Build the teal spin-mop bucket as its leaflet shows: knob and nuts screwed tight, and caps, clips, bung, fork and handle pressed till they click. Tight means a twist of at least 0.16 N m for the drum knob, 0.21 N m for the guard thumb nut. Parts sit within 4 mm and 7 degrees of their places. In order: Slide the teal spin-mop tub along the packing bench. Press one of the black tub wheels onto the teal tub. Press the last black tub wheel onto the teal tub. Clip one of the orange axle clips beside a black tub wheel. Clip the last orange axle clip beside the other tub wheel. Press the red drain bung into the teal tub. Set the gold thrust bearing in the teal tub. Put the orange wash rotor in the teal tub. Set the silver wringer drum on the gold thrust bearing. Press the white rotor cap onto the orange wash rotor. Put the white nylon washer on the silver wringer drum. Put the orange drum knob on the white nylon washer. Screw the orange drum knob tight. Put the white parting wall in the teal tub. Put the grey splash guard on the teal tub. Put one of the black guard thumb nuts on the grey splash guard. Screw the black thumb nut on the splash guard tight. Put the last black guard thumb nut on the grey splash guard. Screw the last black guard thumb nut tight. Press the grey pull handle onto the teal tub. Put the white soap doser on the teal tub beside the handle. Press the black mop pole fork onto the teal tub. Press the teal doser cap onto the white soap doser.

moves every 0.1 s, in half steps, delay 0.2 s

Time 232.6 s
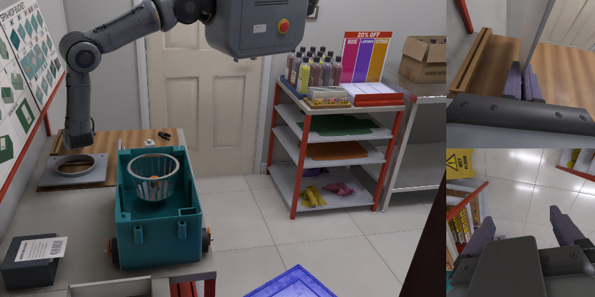C529 R534642739500600500585500553094e596543713 L371680591481540590598502520008e404580523

hold
hold
hold
L501508501
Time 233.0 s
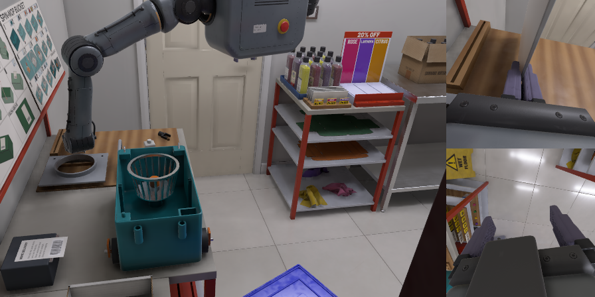C529 R534642739500600500585500553094e596543713 L372684590481541589598500520008e405583524

L501518501501500499500
L501522501
L500520500501500499510
L497512500
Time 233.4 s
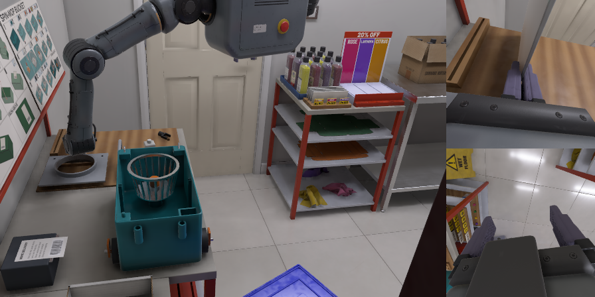C529 R534642739500600500585500553094e596543713 L372686591482541589598500520008e406585524

hold
hold
hold
L500500500
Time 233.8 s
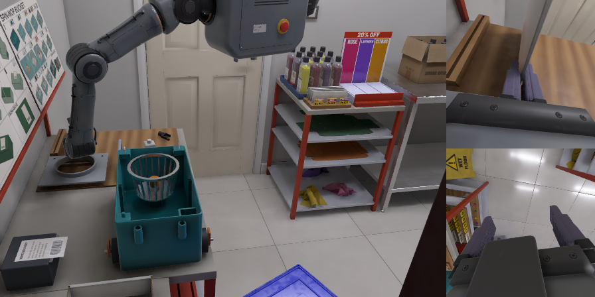C529 R534642739500600500585500553094e596543713 L372688591482540590598499520017e407588525

hold
hold
hold
L500490500490500498500
